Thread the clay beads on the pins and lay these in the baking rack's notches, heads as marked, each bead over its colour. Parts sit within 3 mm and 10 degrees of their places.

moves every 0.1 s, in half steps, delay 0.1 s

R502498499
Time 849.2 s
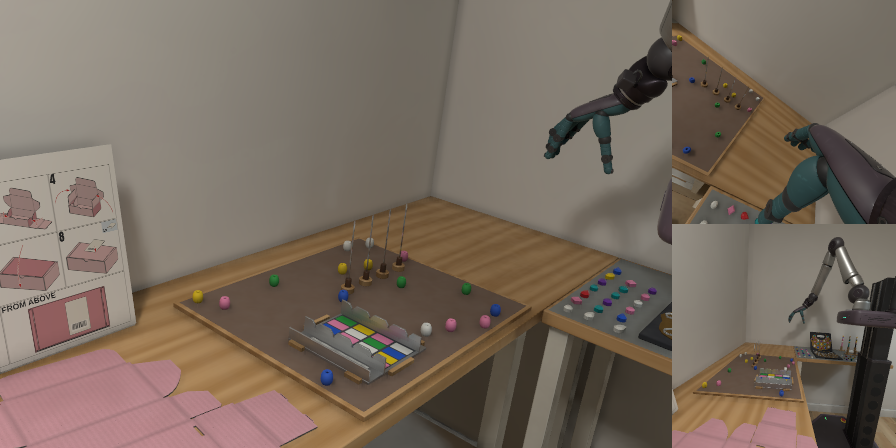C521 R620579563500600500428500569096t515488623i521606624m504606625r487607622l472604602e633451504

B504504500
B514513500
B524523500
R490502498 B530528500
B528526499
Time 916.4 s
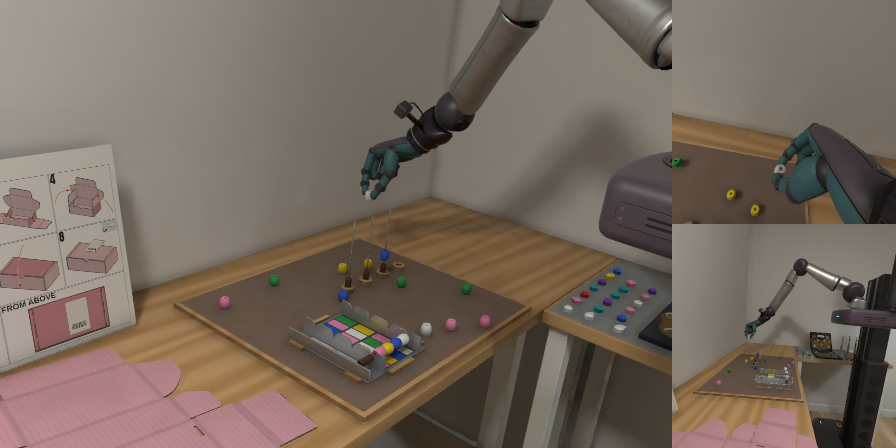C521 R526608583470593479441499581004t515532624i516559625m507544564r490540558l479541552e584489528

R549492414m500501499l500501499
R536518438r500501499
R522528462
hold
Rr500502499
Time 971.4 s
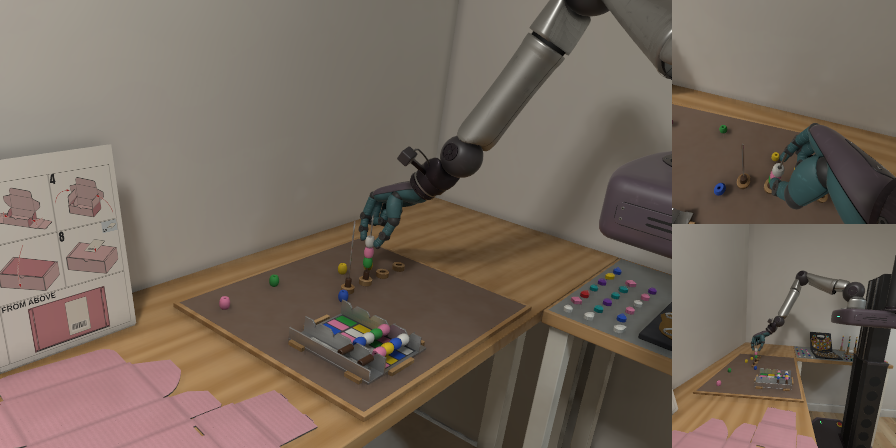C521 R527625558470593478439500580020t516523624i515570625m506545565r490543558l478541553e604502543

R496550559500468500500m500499505r500497504l501499504
R471554559500466500500m500499505r500500503l501499504
R446550541501466502500m500499504r500501503
R434542523501470502500r500500502l500500502
R439530505501476502500r500500502
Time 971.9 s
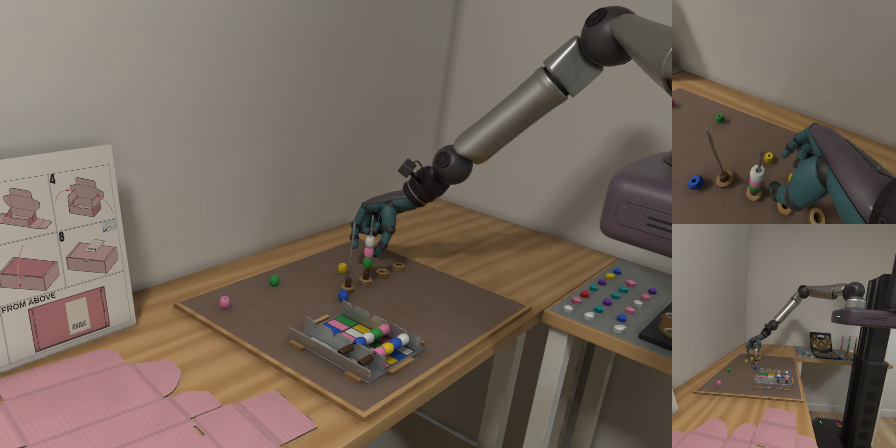C521 R524635567476593471424500565023t515521624i515574625m506544573r490541563l479539559e618524550

R452520495500482500500
R470510492r500500501
hold
hold
hold
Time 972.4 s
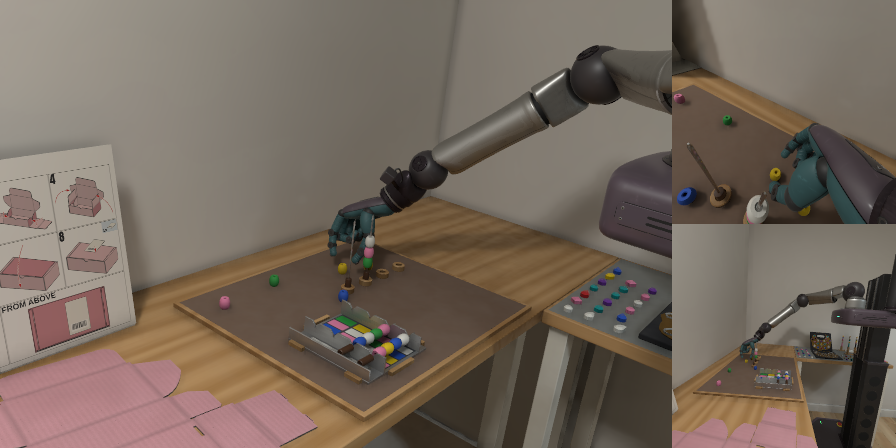C521 R515639568479593469417500556023t515521624i515574625m506544574r490541566l479539560e616538549

hold
hold
R501514497t500504500i500495500
R501526497
R499532498i500495500
R500528500t500503501i500495500
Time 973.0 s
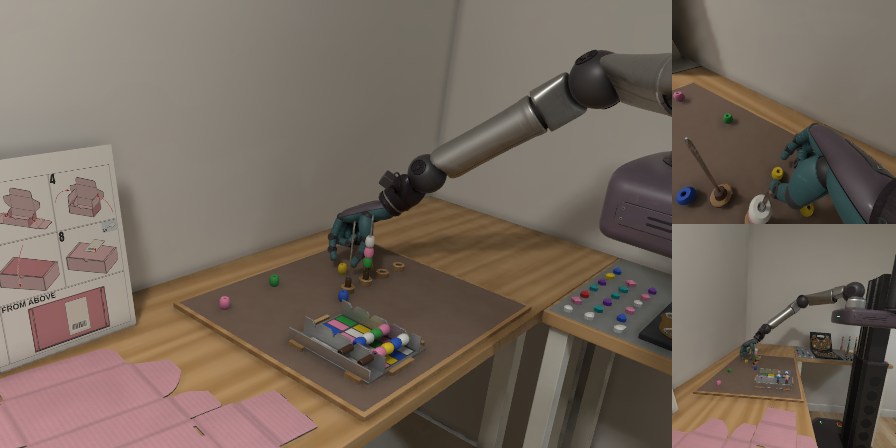C521 R514642567479593468417500555018t515524624i515570625m506544574r490541566l479539560e616539549

Ri500495500
R502508499t500503500i500495500
Rt500505500i500495500
Rt500506500i500495500
Ri500495500
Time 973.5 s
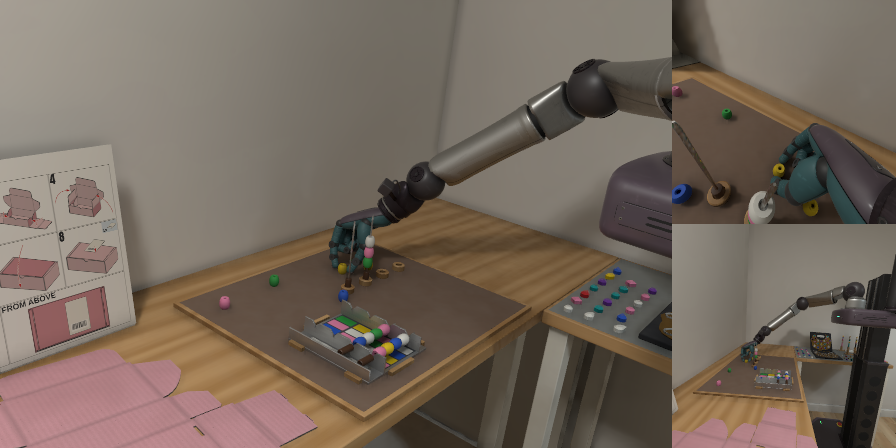C521 R514645567479593468417500555010t515529624i515563626m506544574r490541566l479539560e615543548

Rt500505500i501495500
Rt500504499i501495499
R501498497t501510496i502490496m500500498r500500498l500500498
R501492497t501516495i502485494m500500497r500500497l501500497
R501478497m500500497
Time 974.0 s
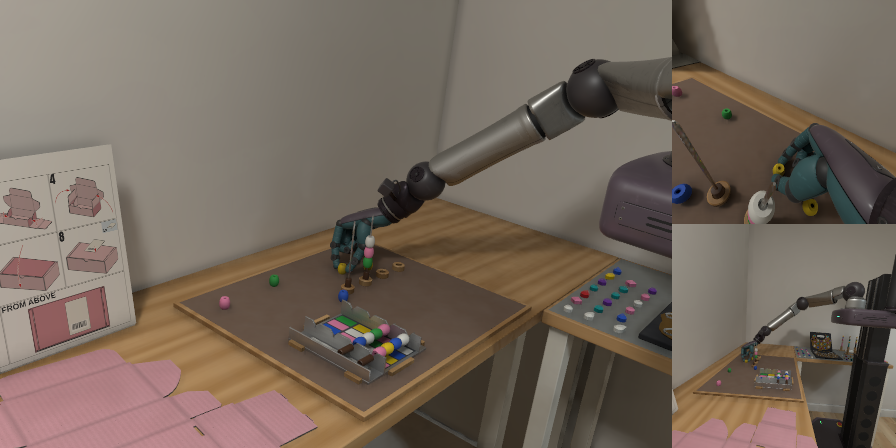C521 R514645567479593469417500556006t515531624i516560625m506544573r490541565l478539559e615543548

R501456497t501516495i502485495m500500497r500500497l501501497
R502428499m500500497r500500497
R503400497t502515495m500500497l500500498
R505380496m500500497r500500497l500500498
R506368493
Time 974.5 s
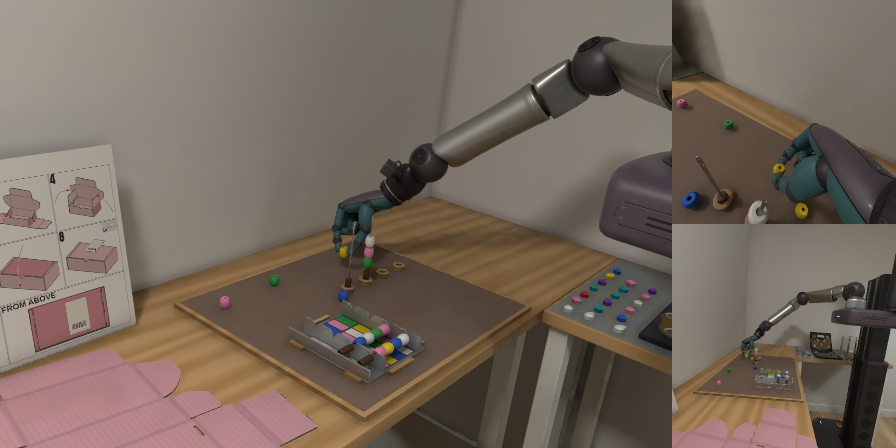C521 R514633567479593469417500556004t515533624i516559625m507544568r490540560l479540555e616534549

R511364491m500500497r500501497l500501498
R519368483500500500500
R533386472m500500497l500501498
R544410461m500500497r499501498l500501498
R550448454
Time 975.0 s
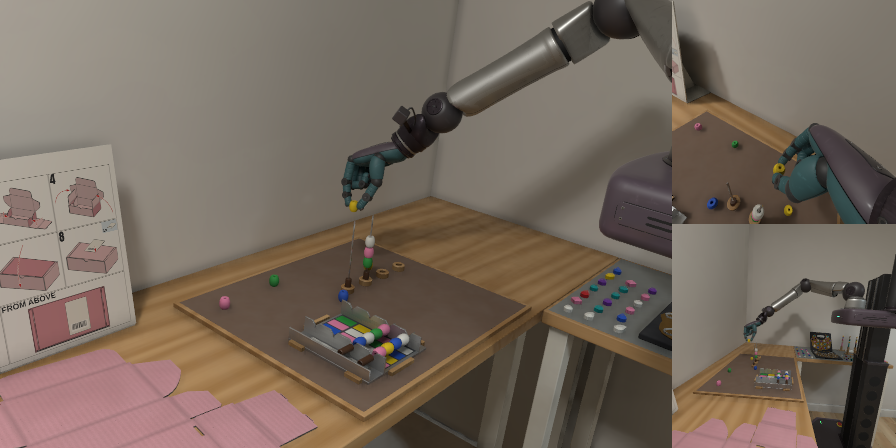C521 R518608565479593469417500556004t515533624i516559625m507544564r490541557l478541552e620509548

R550480454
R538508463
R526520475
R514518487
hold
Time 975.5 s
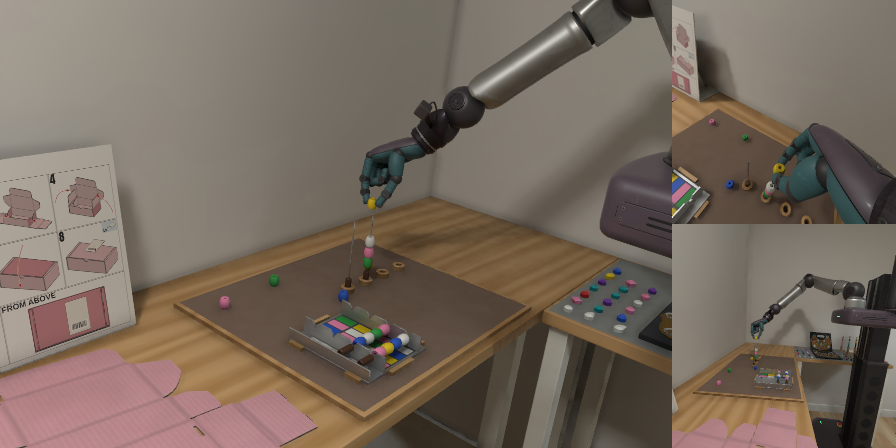C521 R525606558479593469417500556004t515533624i516559625m507544563r490542556l478542551e625500546

R503504497
hold
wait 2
R502500499
R502502499
R502506499
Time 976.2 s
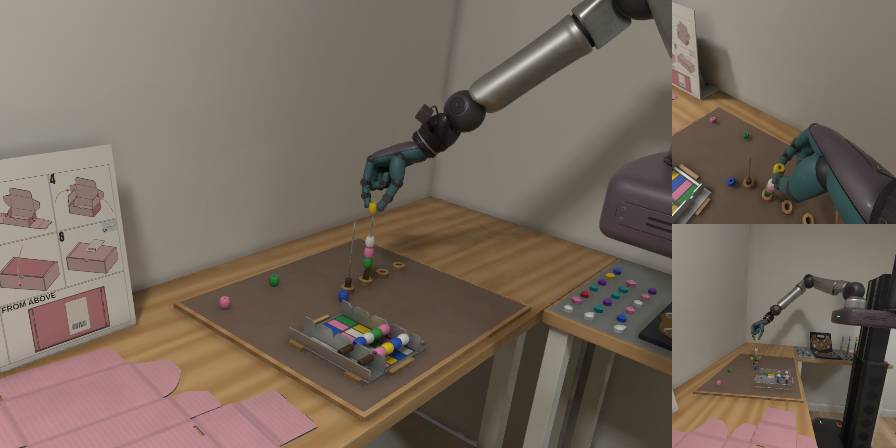C521 R526607557479593469417500556004t515533624i516559625m507544563r490542556l478542551e625501546

R502510499
R501514497
R501518497
R501534497
R502550499
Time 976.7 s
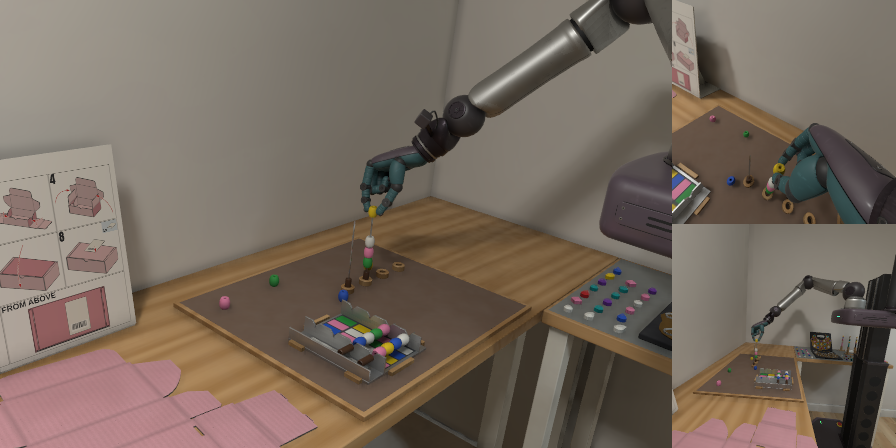C521 R526610557479593469417500556004t515533624i516559625m507544563r490542556l478542551e625503547

R504556498
R503554497
R503538497
hold
hold
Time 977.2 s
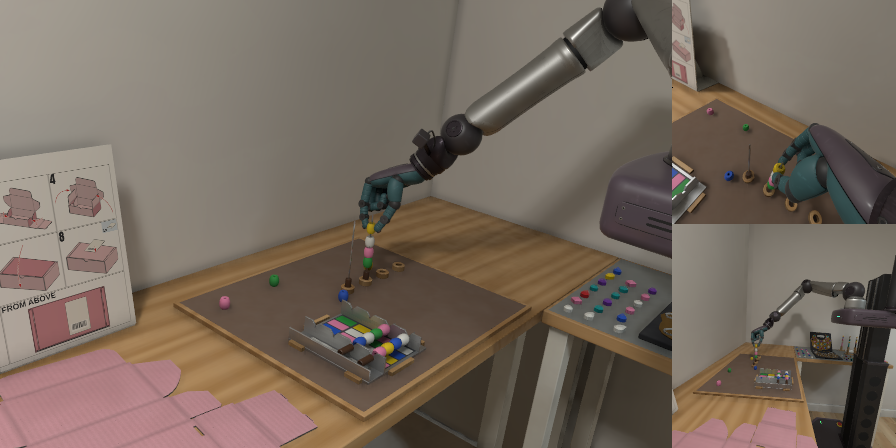C521 R526618557479593469417500556004t516533624i516559625m507544563r490542556l478542551e624510549

hold
R501502497
R501502497
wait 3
Re490494498
hold
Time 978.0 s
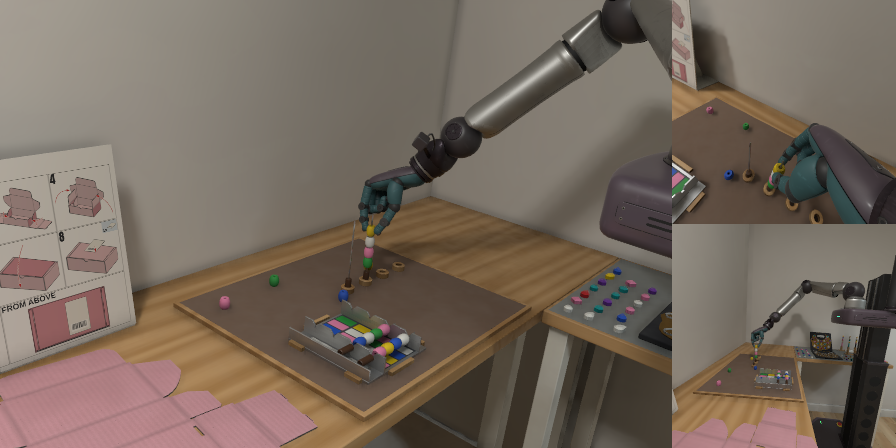C521 R526619557479593469417500556004t516533624i516559625m507544563r490542556l478542551e624511549

hold
Re490492498
hold
hold
R501498497t501510497i502488496m500501500r500501500e490492498
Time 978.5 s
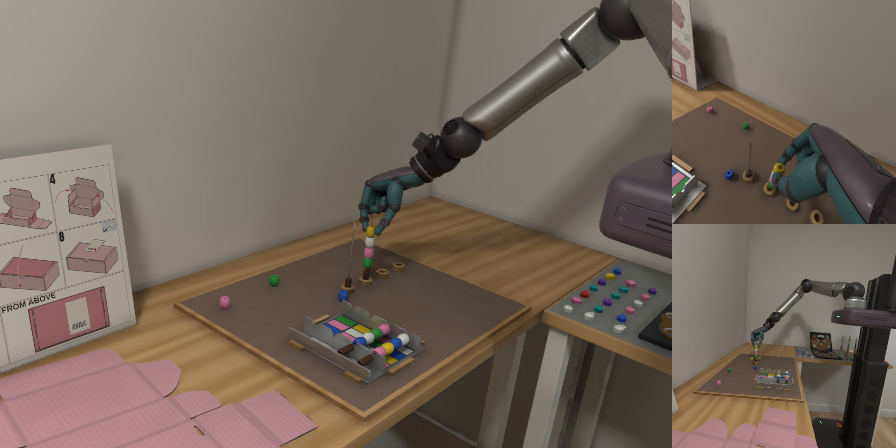C521 R526619557479593469417500556004t516533624i516559625m507544563r490542556l478542551e622510548

R499496498t500503499i500496499m500501500
Rt500499500i500501500m500499500r500499500
Rt500497500i500503500m500499500r500499500
Rt500496500i499505500
R502496499502500499500t500490500i499512500m500500504r500500503l500500503
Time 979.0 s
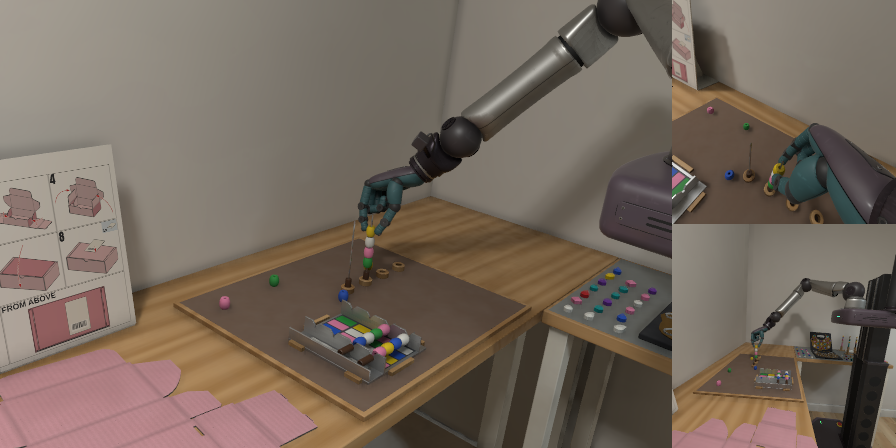C521 R526619557479593469417500556007t515531624i516561626m507544563r490541556l478542551e621508548

R501492497507500497500t500492500i500510500m500499504r500499504l500499503
R500488496514500492500t500495500i500506500m499499508r500499507l501498506
R499482492524500485500m499499507l501499503
R496478491531500477500m500500506r500500503l500500503
R495478489537500475500m500500502r500500502l500500502
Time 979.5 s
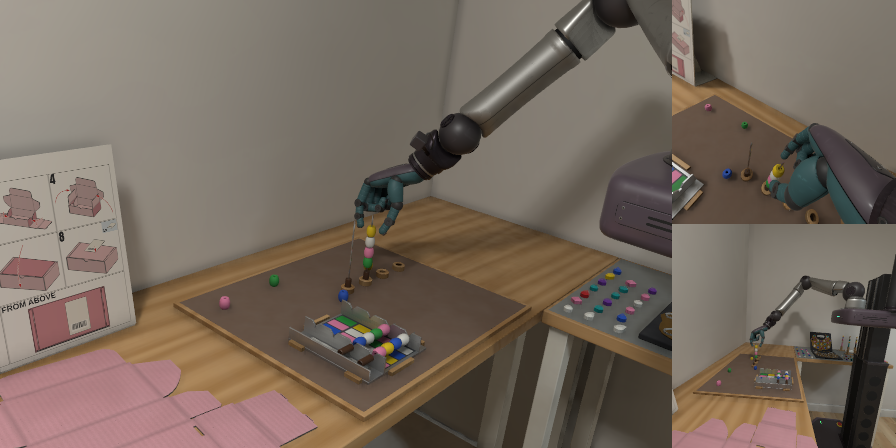C521 R526618557483595474417500556020t515522624i515572626m506543570r490540562l478540556e617503546

R493482490541500473500m500501502r500500502
R493486490542500472500r500500502
R495490489542500472500r500500502l501500501
R493492490542500472500
R496494491542500472500
